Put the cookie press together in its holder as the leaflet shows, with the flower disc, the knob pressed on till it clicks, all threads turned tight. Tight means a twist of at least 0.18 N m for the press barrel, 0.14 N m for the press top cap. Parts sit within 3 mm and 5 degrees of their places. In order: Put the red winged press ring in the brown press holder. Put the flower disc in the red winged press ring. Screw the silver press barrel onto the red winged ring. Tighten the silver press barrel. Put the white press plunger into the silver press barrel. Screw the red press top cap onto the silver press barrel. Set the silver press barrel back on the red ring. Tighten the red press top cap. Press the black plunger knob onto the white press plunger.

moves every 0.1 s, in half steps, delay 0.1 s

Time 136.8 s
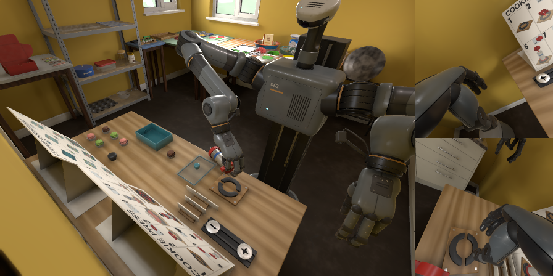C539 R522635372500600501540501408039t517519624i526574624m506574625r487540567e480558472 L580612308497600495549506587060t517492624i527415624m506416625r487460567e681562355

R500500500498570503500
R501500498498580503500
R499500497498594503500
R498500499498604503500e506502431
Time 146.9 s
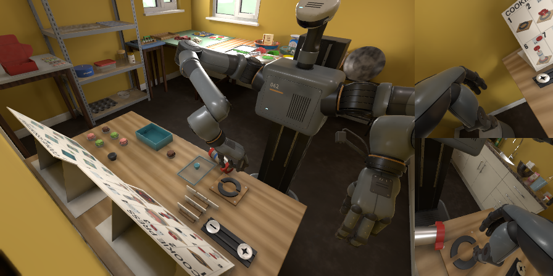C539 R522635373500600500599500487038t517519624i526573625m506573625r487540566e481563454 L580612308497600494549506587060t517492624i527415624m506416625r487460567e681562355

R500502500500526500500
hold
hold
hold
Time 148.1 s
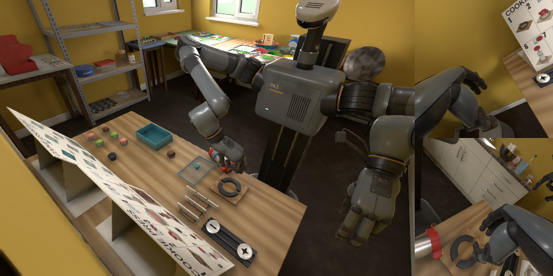C539 R522635372500600500593500462039t517519624i526574625m506574624r487540567e481560460 L580612308497600495549506587060t517492624i527415624m506416625r487460567e681563355

R502502501499524502500
R499500502499518502500
hold
R500500500
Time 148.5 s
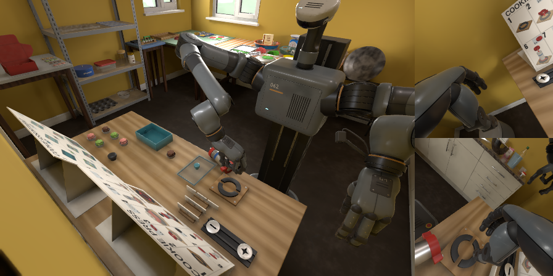C539 R522635373500600500587500452039t517519624i526574625m506574624r487540567e481558462 L580612308497600494549506587060t517492624i527415624m506416625r487460567e681563355

hold
R500500500500502500500
R500500500500514500500
R500500500500524500500
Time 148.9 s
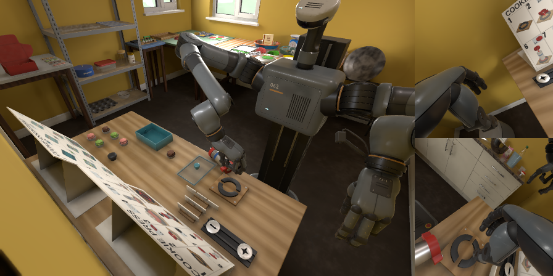C539 R522635373500600500587500450039t517519624i526574625m506574624r487540567e481558463 L580612308497600494549506587060t517492624i527415624m506416625r487460567e681563355

R500500500500518500500
hold
R500500500500502500500
Re503492499
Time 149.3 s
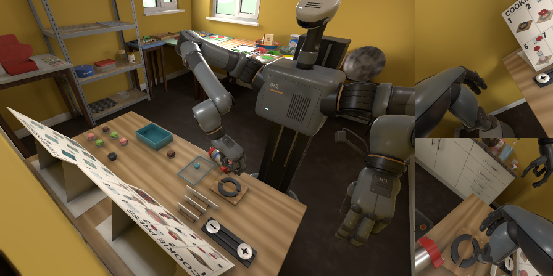C539 R522635373500600500581500441039t517519624i526574625m506574624r487540567e481557465 L580612308497600494549506587060t517492624i527415624m506416625r487460567e681563355

hold
hold
R502500501500512500500
R500500500500524500500
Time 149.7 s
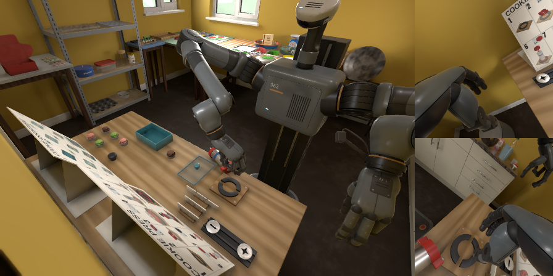C539 R522635372500600500580500440039t517519624i526574625m506574624r487540567e482556464 L580612308497600494549506587060t517492624i527415624m506416625r487460567e681562355

R500500500500520500500
hold
hold
hold
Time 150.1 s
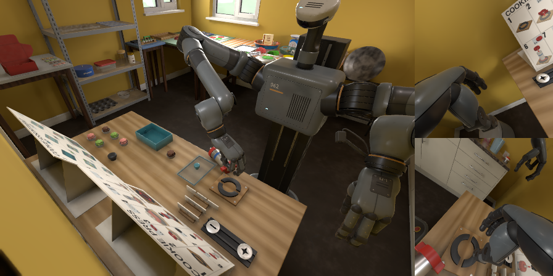C539 R522635373501600500573500432039t517519624i526574625m506574624r487540567e483553466 L580612308497600494549506587060t517492624i527415624m506416625r487460567e681562355

R499500502501514503500
R499500502501526503500
R500500500500520500500
hold
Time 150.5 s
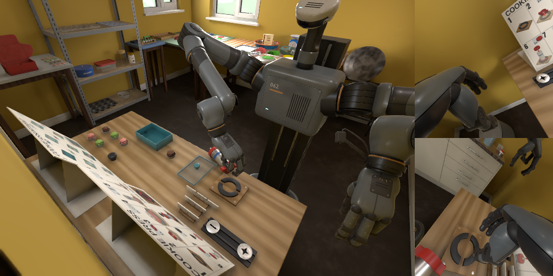C539 R522635373500600500565500424039t517519624i526574625m506574624r487540567e484550467 L580612308497600494549506587060t517492624i527415624m506416625r487460567e681562355

hold
hold
hold
hold
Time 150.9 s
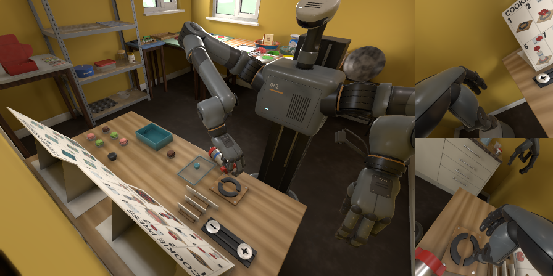C539 R522635372500600500564500423039t517519624i526574625m506574624r487540567e484550467 L580612308497600494549506587060t517492624i527415624m506416625r487460567e681562355

hold
hold
hold
R473498503498496503500t500498500i500503500m500503500e498502513 L480502525497502498500t500503500i500497500m500497500
R445496506494494505500t500492500i501508500m500508500e492512526 L458506554493506493500m500496500
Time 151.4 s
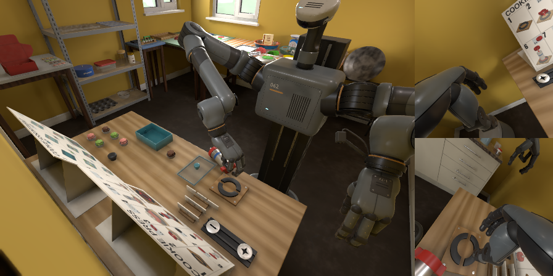C539 R521635372500600500564500423039t517519624i526574625m506574624r487540567e484550467 L580612309497600494549506587060t517492624i527415624m506415625r487460567e681562355

R421494509491492506500t500490500i501510500m500511500e487522537 L439506574490510490500e449474465
R406496510490490508500m500508500e487526537 L426508585488512489500
R399496508492490509500 L425514591488512489500
R401494507492490509500 L426508590487512491500
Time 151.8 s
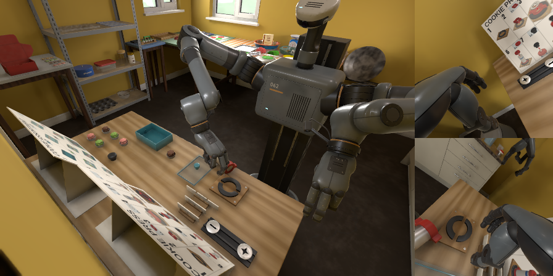C539 R503634374494600493569499427059t517509624i527584625m506585624r487540567e482554474 L567614325503599487556509582066t517494624i527412624m506412625r487460567e671557348

R402494508492490509500 L430512590488512489500
R401494509492490509500 L432514591488512489500
R403496510492490509500e496516509 L432518594488512489500e367464485
R407496508490490508500e497512505 L437522595488512489500e359468500
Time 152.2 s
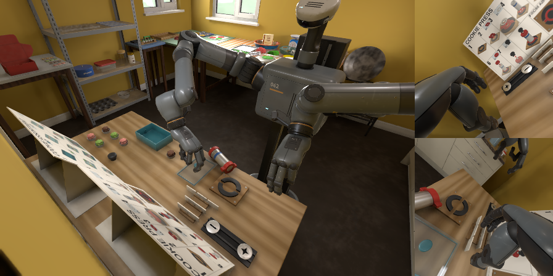C539 R481633376488598487574500433060t517509624i527585625m506585624r487540567e480560479 L552617344509597477564512576066t517494624i527412624m506412625r487460567e647550340

R428496506493492507500 L439526594488512489500e357476513
R452498503495496507500 L441528595490512490500
R476498500498498503500 L447532597490510490500
L452536598490510490500e365494555
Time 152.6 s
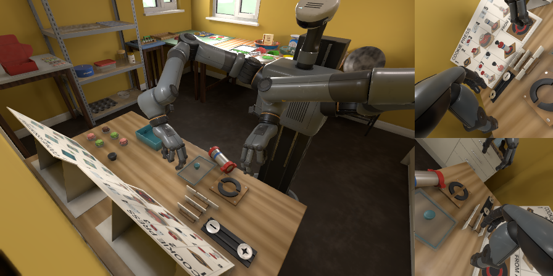C539 R467632378484597481577500436060t517509624i527585625m506585624r487540567e479562480 L539623364515593467571513569066t517494624i527412624m506412625r487460567e616544342

L452540598490512490500e373500568
L453542596488512492500
L454544597488512492500
L456544599491512492500
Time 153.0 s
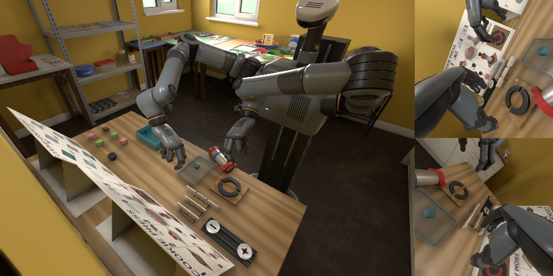C539 R467632378484597481577500436060t517509624i527585625m506585624r487540567e479562480 L529631384518589458577514562066t517494624i527412624m506412625r487460567e588545356

L457542597491510492500
L459540591491510492500
L469532573492508494500
L478524553495508497500e468534543
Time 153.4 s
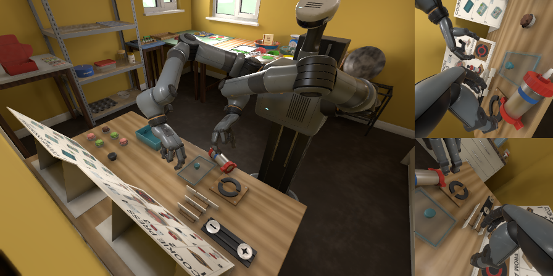C539 R467632378484597481577500436060t517509624i527585625m506585624r487540567e479562480 L520640404521584450582513556066t517494624i527412624m506412625r487460567e569553374

L489512526e484526516
hold
hold
L500500500500500500500
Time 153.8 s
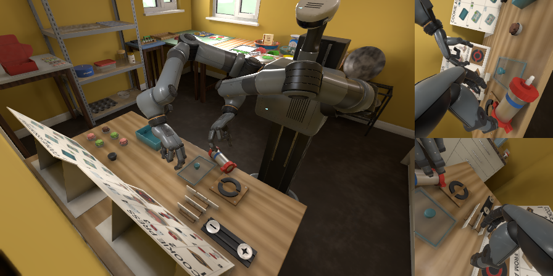C539 R467633378484597481577500436060t517509624i527585625m506585624r487540567e479562480 L518642409521583448583513554066t517494624i527412624m506412625r487460567e565558380

hold
L500500500
L501504498
L502524494498500503500e494518498
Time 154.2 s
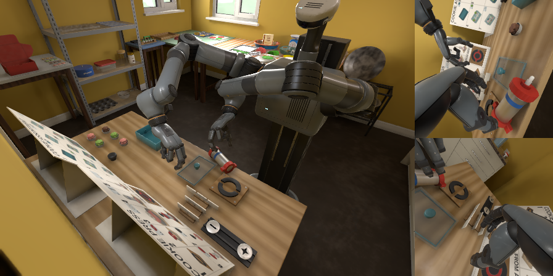C539 R467632378484597481577500436060t517509624i527585625m506585624r487540567e479562480 L518642409521583448583513554066t517494624i527412624m506412625r487460567e565558380

L502546494495500507500e487536501
L502552494495502507500e487546498
L502548497497502505500e490542498
L501540498e492542494
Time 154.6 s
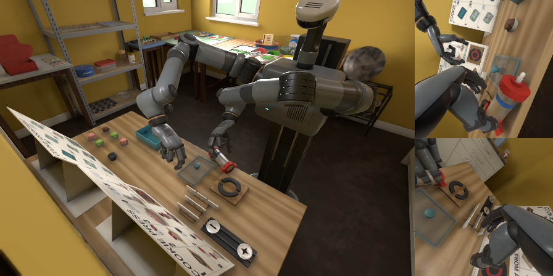C539 R467633378484597481577500436060t517509624i527585625m506585624r487540567e479562480 L518651408517582446583517553066t517494624i527412624m506412625r487460567e563564380

L501534498e494544491
L501532498e496546488
L502530501e497546491
L500518500e499526494
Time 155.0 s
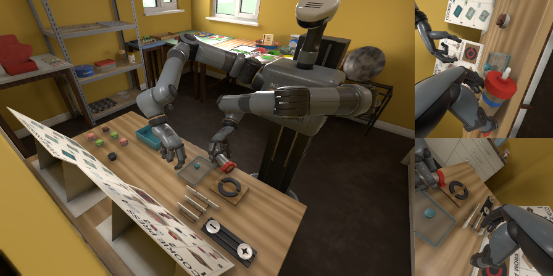C539 R467632378484597481577500436060t517509624i527585625m506585624r487540567e479562480 L518659408517582446583518553066t517494624i527412624m506412625r487460567e561574378

L500506500e501510496
hold
hold
Lt500497500i500503500m500503500
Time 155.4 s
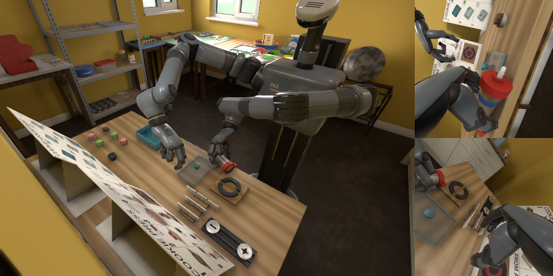C539 R467632378484597481577500436060t517509624i527585625m506585624r487540567e479562480 L518660408517582446583518552066t517494624i527412624m506412625r487460567e561577377

Lt500491500i499509500m500508500
Lt500488500i499513500m500512500
Lt500489500i499512500m500512500
Lt500490500i499512500m500512500
Lt500491500i500505500m500505500
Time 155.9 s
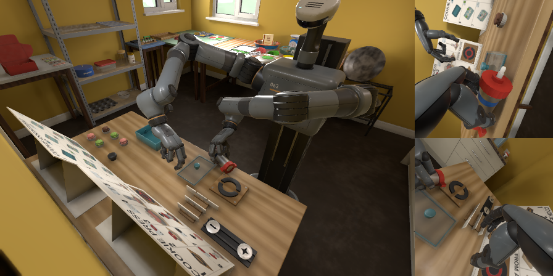C539 R467632378484597481577500436060t517509624i527585625m506585624r487540567e479562480 L518660408517582446583518552043t517483624i526425625m506423625r487460567e561577377

Lt500497499i500501499m500502499
Lt501486497i500506498m500506497r500500498
Lt502475493i499512497m500512495r500500497
Lt503473493i499513498m500513496
L500498500t502472492i499515497m500515496r500500497
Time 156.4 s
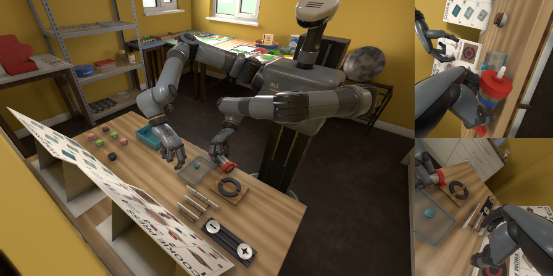C539 R467633378484597481577500436060t517509624i527585625m506585624r487540567e479562480 L518660408517582446583518552038t517481623i526427624m506427624r487460565e561577377

L500488500i499516497r500500497
L500476500r500500497
L498462496m500515495r500500497
L495454494e507460497
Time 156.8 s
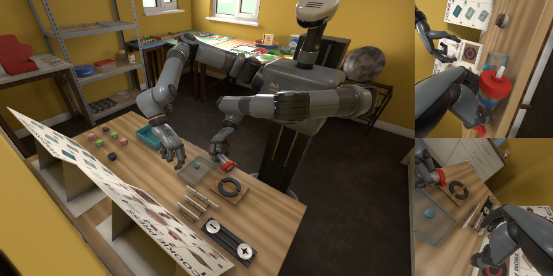C539 R467632378484597481577500436060t517509624i527585625m506585624r487540567e479562480 L518658408517582446583518552037t516480623i526428625m506427625r487459561e562576377

L493452493t503472492i499515496r500499497e507452505
L492458494e508462498
L495474497e504480501
R500498500 Lr500499499
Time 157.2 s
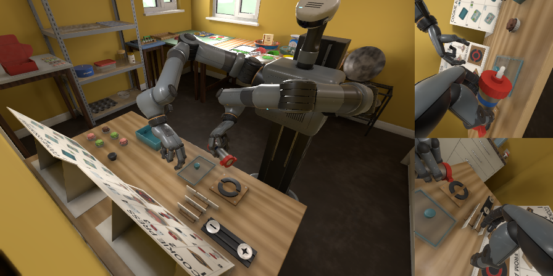C539 R467633378484597481577500436060t517509624i527585625m506585624r487540567e479562480 L516649406516582446583518552037t516481623i526428625m506427625r487459558e563567376

hold
hold
L503492492501490513500e502486504
L506488485505480525500e505476503
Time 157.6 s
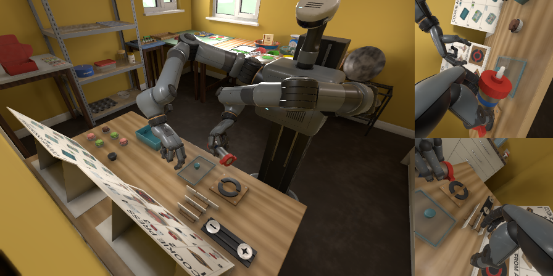C539 R467632378484597481577500436060t517509624i527585625m506585624r487540567e479562480 L516648406517582446583518553037t516481623i526428625m506427625r487458557e563567376

L509484480505474535500e507470505
L510480475504468539500e506466512
L509478472506466541500e509460516
L509480472506466541500e507468515
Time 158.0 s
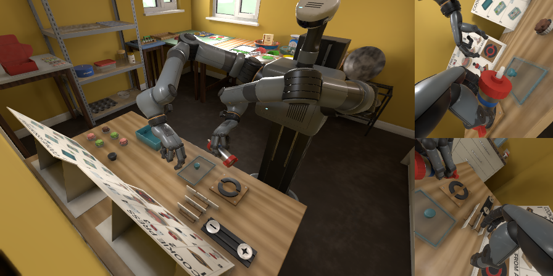C539 R467632378484597481577500436060t517509624i527585625m506585624r487540567e479562480 L517645402506587451566534567037t516481623i526428625m506427625r487458557e565560378

L511480474505466542500e506476509
L511482474505466542500e504486501
L511484474506466541500e504490498
L511486474506466541500e505488503
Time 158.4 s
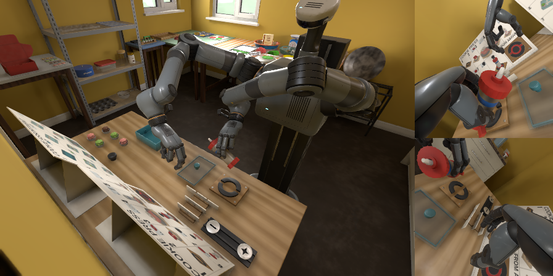C539 R467632378484597481577500436060t517509624i527585625m506585624r487540567e479562480 L519641396490588455534546582037t516481623i526428625m506427625r487458557e566555379

L511488474505466542500e503496499
L509490472505466542500e503496499
L509494472506466541500e501494503
L509498472506468541500e500498500
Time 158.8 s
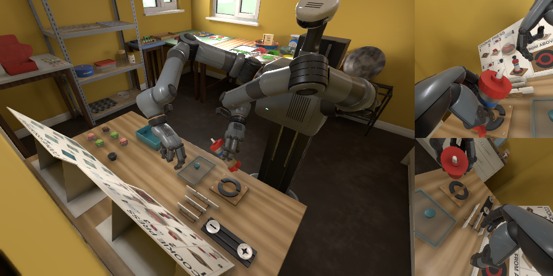C539 R467632378484597481577500436060t517509624i527585625m506585624r487540567e479562480 L521639390474585454498547588037t516481623i526428625m506427625r487458557e567553379

L512502472505466542500e499502497
L512504472506466543500e499504497
L511506471508466542500e501502498
L511508471506466541500t505472492r500499499e500500500
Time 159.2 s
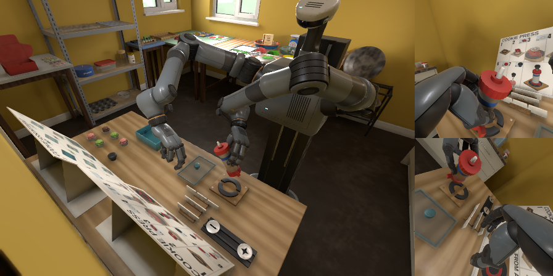C539 R467632378484597481577500436060t517509624i527585625m506585624r487540567e479562480 L522639384460576450462536585037t516481623i526428625m506427625r487458557e567553379

L511510471506466541500e499506494
L511512471506466541500
L508514471506468541500
L508514474505472535500
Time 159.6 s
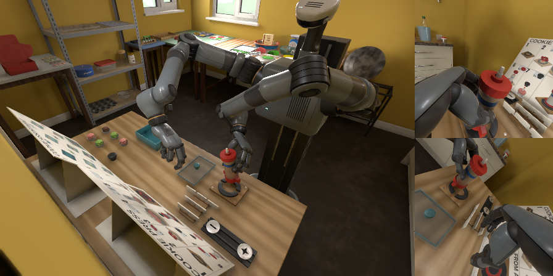C539 R467632378484597481577500436060t517509624i527585625m506585624r487540567e479562480 L524641377451565442434516573037t517481623i526428625m506427625r486457556e567555377

L506518485504482522500
L502524494502492511500
L501516498
hold
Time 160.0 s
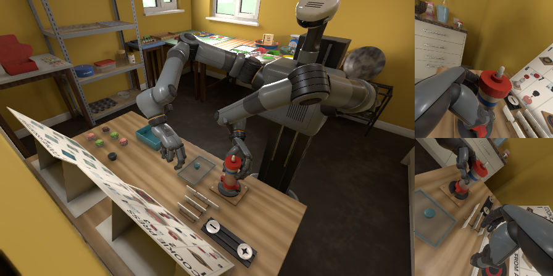C539 R467632378484597481577500436060t517509624i527585625m506585624r487540567e479562480 L525645373448557436423501563037t517481623i526428625m506427625r486457556e567559374

hold
hold
L502502501
L500506500498498499500
L500508500497498498500
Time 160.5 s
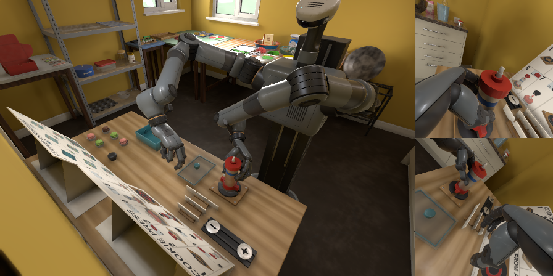C539 R467632378484597481577500436060t517509624i527585625m506585624r487540567e479562480 L525646373448557436423501563037t517481623i526428625m506427625r486457556e566560374

L500506500
L502504501
Lt502472492
hold
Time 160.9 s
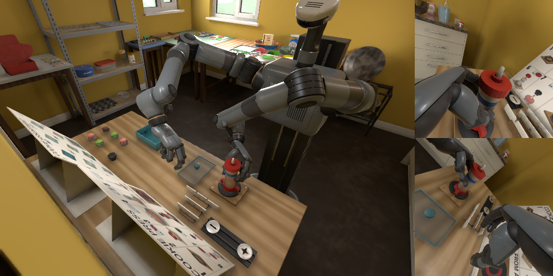C539 R467632378484597481577500436060t517509624i527585625m506585624r487540567e479562480 L525647373450557435422502563037t517481623i526428625m506427625r486457556e565561375

L500498500
hold
hold
hold
L500498500501500498500
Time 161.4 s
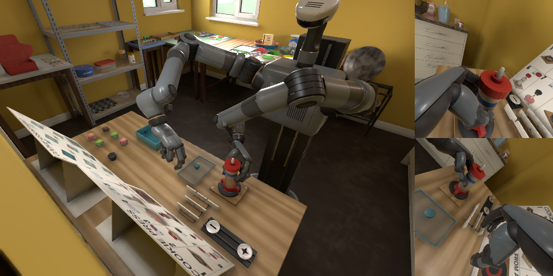C539 R467632378484597481577500436060t517509624i527585625m506585624r487540567e479562480 L525647373450557435422502563037t516481623i526428625m506427625r486457556e565561375

L500500500503498499500
L500502500502496501500
L500504500500500500500
L502504501500506500500
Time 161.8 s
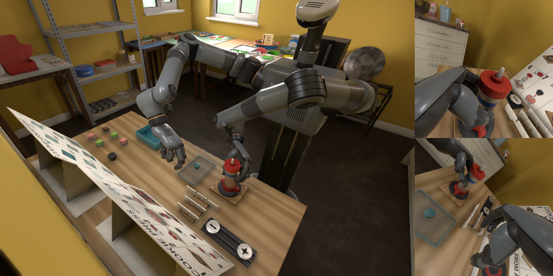C539 R467632378484597481577500436060t517509624i527585625m506585624r487540567e479562480 L525648373451558435421502562037t516481623i526428625m506427625r486457556e565562374

L502502501
L500502500500498500500t505472492
L500502500
hold
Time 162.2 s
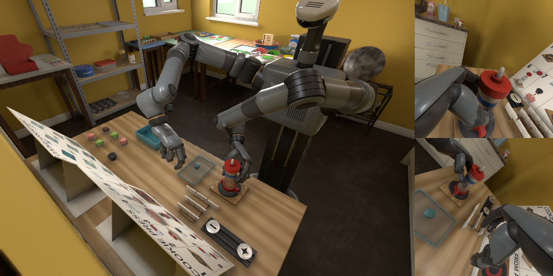C539 R467632378484597481577500436060t517509624i527585625m506585624r487540567e479562480 L525648373450558436422502562037t517481623i526428625m506427625r486457556e565562375

hold
L502502501
L500506500
L500506500
L500504500
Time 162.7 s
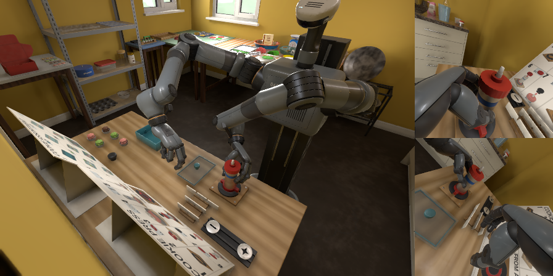C539 R467632378484597481577500436060t517509624i527585625m506585624r487540567e479562480 L525649373450558436422502562037t517481623i526428625m506427625r486457556e565563375

hold
hold
hold
L500502500500502500500t501485497i499507498m500507498
Lt499500500i500501500m500501500
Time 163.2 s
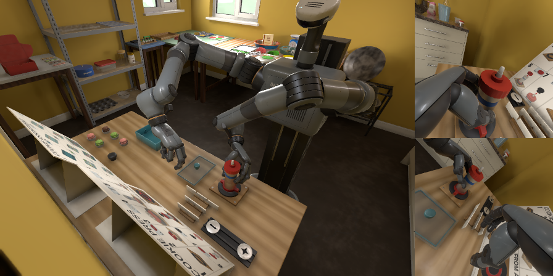C539 R467632378484597481577500436060t517509624i527585625m506585624r487540567e479562480 L525650373450558436422502563037t517481623i526428625m506427625r486457556e565563375

L501500498t500501500i500499500m500499500
Lt500501500i500499500m500498500
Lt500501500i500498500m500498500
L500496500501498498500t500502500i500497500m500497500
L501482506508488496500t500507500i501492500m500492500r500502504
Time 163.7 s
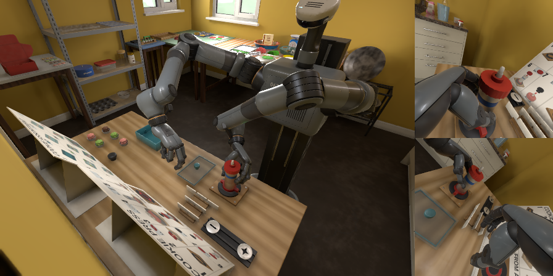C539 R467632378484597481577500436060t517509624i527585625m506585624r487540567e479562480 L525650373449558436422502563042t517484623i526426625m506425625r486457556e565563375

L503468509517476490500t500512500i501487500m500488500r500501505
L500464507525466485500t500512500i501486500m500487500r500501505e513490482
L495470504529460483500r500501505e510488490
L492472502532458486500r500501505e507498486
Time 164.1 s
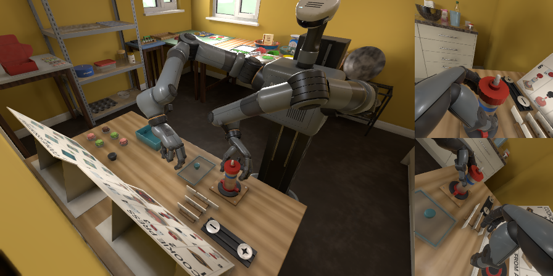C539 R467632378484597481577500436060t517509624i527585625m506585624r487540567e479562480 L526645374464568436414501550065t517495624i527413625m506413625r487458561e567561372

L491476499532458488500t500501500r500501504e509500484
L493480495535456492500e510500482
L493480493533456494500
L494482491534456497500r500500501e514512469
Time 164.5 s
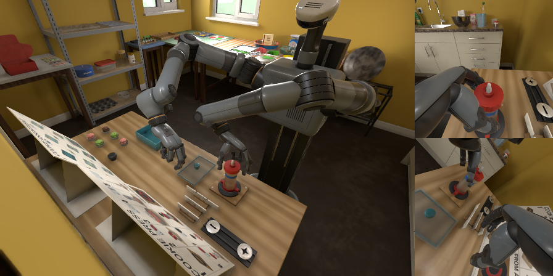C539 R467632378484597481577500436060t517509624i527585625m506585624r487540567e479562480 L525640375490584447402501520072t517498623i528409625m506409625r487460566e569561369

L496486492534458500500e517504473
L497486491535458502500e520494475
L498486489534458507500e523498467
L501488488535458510500e532506454
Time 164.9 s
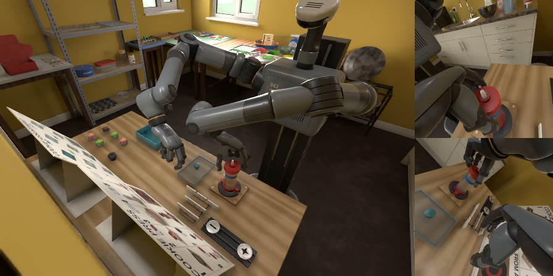C539 R467632378484597481577500436060t517509624i527585625m506585624r487540567e479562480 L524637374505595470401501488072t517498624i528409625m506409625r487460567e572562363

L502490490532458510500
L501492491528462512500
L502492494522470510500
L502494497513484506500
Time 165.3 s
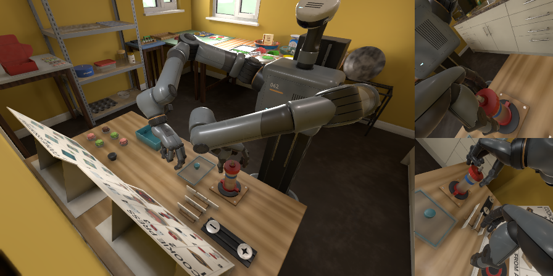C539 R467632378484597481577500436060t517509624i527585625m506585624r487540567e479562480 L524635373502600494409500459072t517498624i528409625m506409625r487460567e579564353

hold
hold
hold
hold
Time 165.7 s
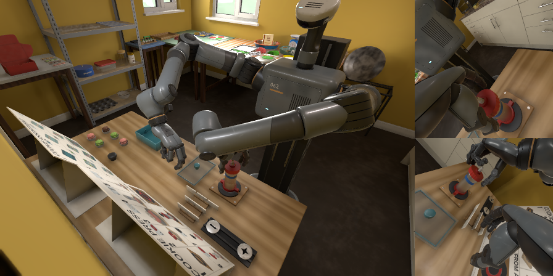C539 R467632378484597481577500436060t517509624i527585625m506585624r487540567e479562480 L524634372500600500412500452072t517498624i528409625m506409625r487460567e582564350

Lt500494500i499506500m500506500
L502500501t500488500i499511500m500511500
Lt500488500i499512500m500512500
Lt500489500i499511500m500511500
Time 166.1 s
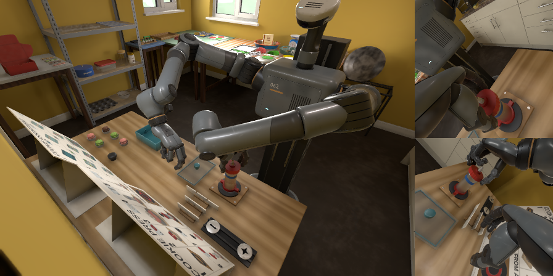C539 R467632378484597481577500436060t517509624i527585625m506585624r487540567e479562480 L525634373500600500412500452057t517490624i527417625m506417625r487460567e582564350

Lt500499500i500499500m500500499
Lt500491500i500501500m500501499r500500498
Lt501483498i500505499m500505498r500500497
Lt501481497i499508499m500508498
L500500500500512500500t501480497i499512499m500512498r500500497
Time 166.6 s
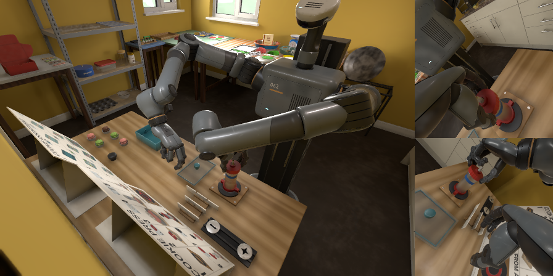C539 R467632378484597481577500436060t517509624i527585625m506585624r487540567e479562480 L525634373500600500412500452051t517486624i527419625m506419624r487459565e582564350

L500500500500536500500r500500497
L499500502500562500500r500500497
L499502502500582500500r500500497
L499502502499592502500
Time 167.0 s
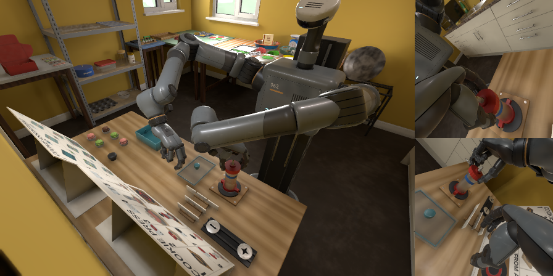C539 R467632378484597481577500436060t517509624i527585625m506585624r487540567e479562480 L524634372500600500401500483050t517486624i527420625m506420625r487459561e580563353

L499502502499598502500r500499497
L499502502499596502500e500460522
L499502502500588500500
L499502502500562500500t502480497r500499499
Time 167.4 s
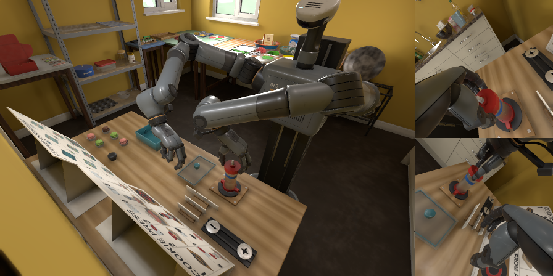C539 R467632378484597481577500436060t517509624i527585625m506585624r487540567e479562480 L524634372500600500414500551050t517486624i527420625m506420625r487459558e578557358

L499502502499530502500
hold
hold
hold
